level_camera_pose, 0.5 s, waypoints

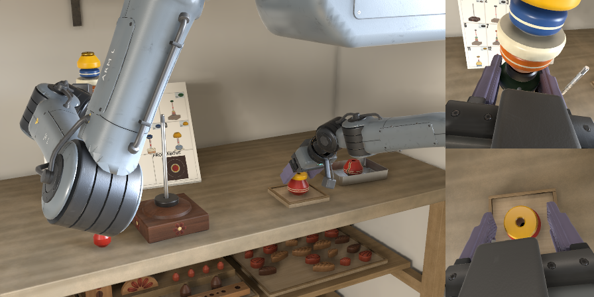R 191 504 1345, -31 71 64, 90 0 44, 72. L -275 264 1114, -3 26 97, 100 0 3, 48. Base. Camera 566, 0 30 95, 100 2 0
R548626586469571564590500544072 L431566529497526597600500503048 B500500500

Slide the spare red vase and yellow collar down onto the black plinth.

R548633587 L431566529497526597600500503038
